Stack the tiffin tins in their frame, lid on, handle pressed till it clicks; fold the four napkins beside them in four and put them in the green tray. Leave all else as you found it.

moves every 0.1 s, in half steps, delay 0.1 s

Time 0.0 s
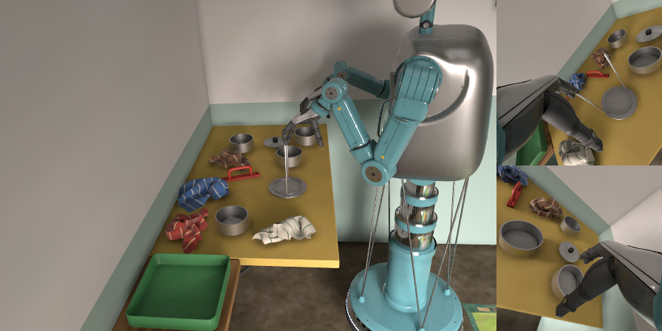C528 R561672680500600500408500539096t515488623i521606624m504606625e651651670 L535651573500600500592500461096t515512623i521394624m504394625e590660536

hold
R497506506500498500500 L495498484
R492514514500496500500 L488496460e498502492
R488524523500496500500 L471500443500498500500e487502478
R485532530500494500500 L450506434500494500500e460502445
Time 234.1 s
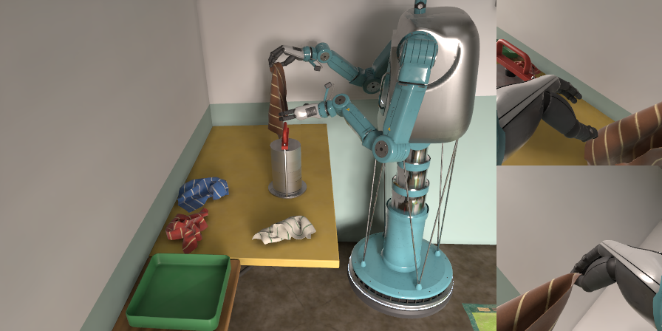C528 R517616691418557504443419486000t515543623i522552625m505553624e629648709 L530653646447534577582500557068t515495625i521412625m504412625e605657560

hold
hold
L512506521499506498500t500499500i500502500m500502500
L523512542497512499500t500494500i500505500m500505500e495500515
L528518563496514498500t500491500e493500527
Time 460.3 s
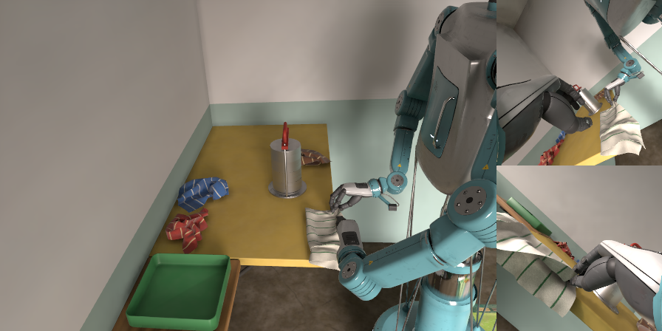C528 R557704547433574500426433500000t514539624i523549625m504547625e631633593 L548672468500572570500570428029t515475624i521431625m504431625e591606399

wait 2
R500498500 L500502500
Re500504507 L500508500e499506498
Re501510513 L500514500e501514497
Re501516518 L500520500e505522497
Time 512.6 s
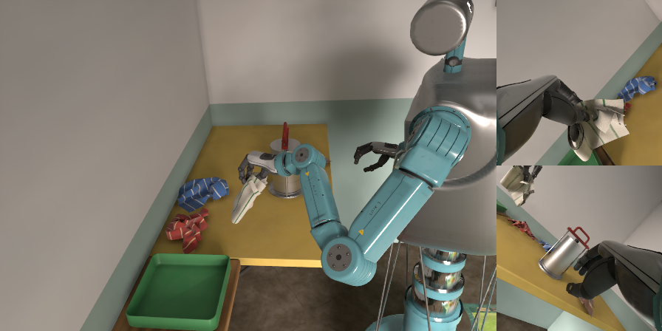C528 R587681579437574522430433525029t515525624i521569625m504569625e672627614 L488648512454585526574553458000t515464626i521450626m504448627e540649423

hold
R500508500e507510496 L500508500e510520508
R500524500e514526492 L500524500e520548518
R500540500e515540491 L501542502e525570522
R500550500e514548489 L498552501e526576524
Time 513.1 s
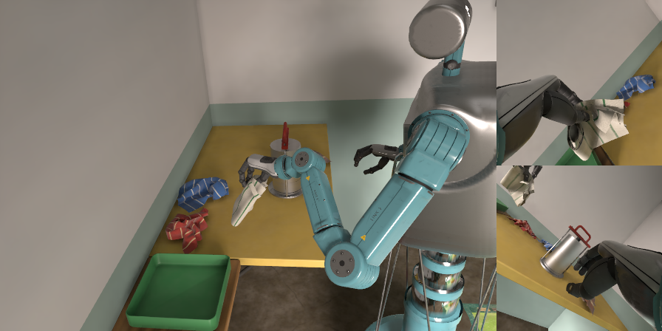C528 R588685579437574522430433525029t515525624i521569625m504569625e673629614 L488652512454585526574553458000t515464626i521450626m504448627e542654424

R500554500500500500500e512552488 L498556501e527574521
R500550500e509548492 L500550500e521568520
R500544500e509544495 L500544500500500500500e516562519
R500540500e507540496 L500540500e511558519
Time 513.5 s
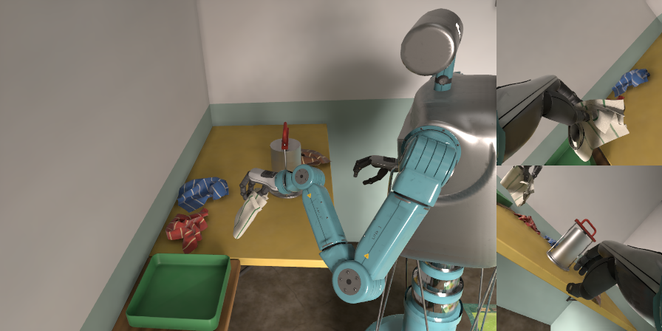C528 R588696579437575522430433525029t515525624i521569625m504569625e676640611 L487663512454585526574553458000t515464626i521450626m504448627e548670429

R500540500e507540496 L500540500e514558520
R500538500e508540493 L500538500e515560521
R500528500e510534497 L502526499e509558527
Re511520496 Le508540525
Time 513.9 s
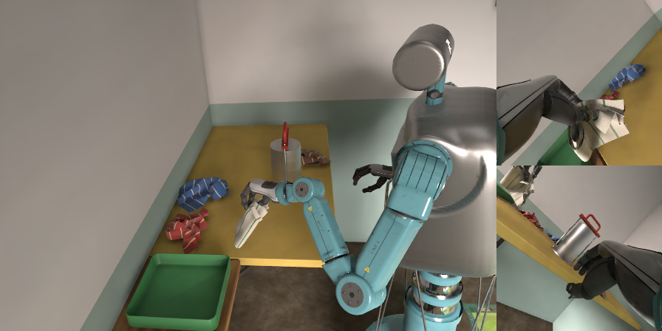C528 R588704579437575522430433525029t515525624i521569625m504569625e678649610 L487671512454585526574553458000t515464626i521450626m504448627e551683433

hold
hold
hold
hold
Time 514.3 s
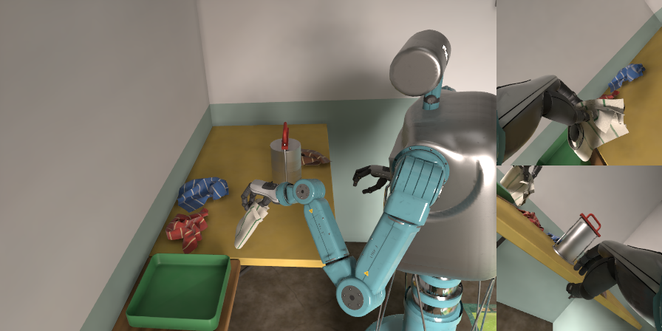C528 R588704579437574522430433525029t515525624i521569625m504569625e679651610 L488672512454585526574553458000t515464626i521450626m504448627e551688436

hold
hold
hold
hold
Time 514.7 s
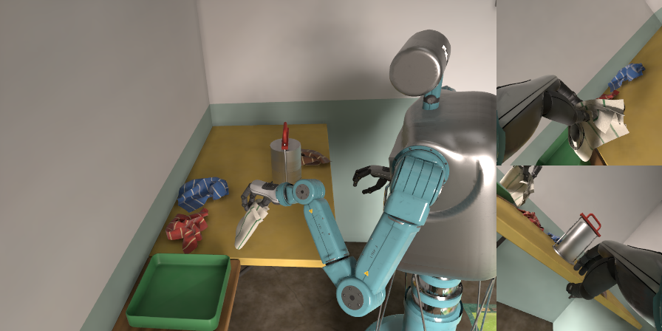C528 R588705579437574522430433525029t515525624i521569625m504569625e679651610 L488672512454585526574553458000t515464626i521450626m504448627e552688436

hold
hold
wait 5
L488490488501498502500
L475480473501496502500
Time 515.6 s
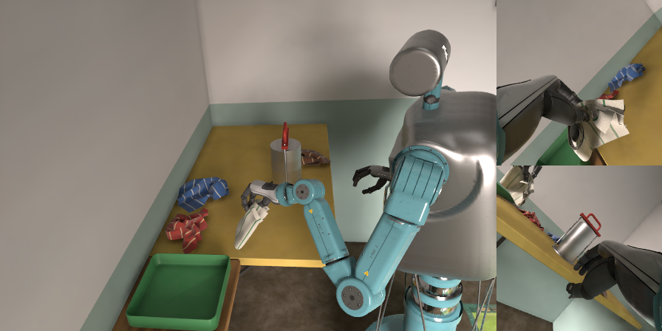C528 R588705579437574522430433525029t515525624i521569625m504569625e679651610 L487672512454585526574553458000t515464626i521450626m504448627e552688436

L465472460503494501500
L456470454503494501500
L450470451503494501500
L445474451504496502500
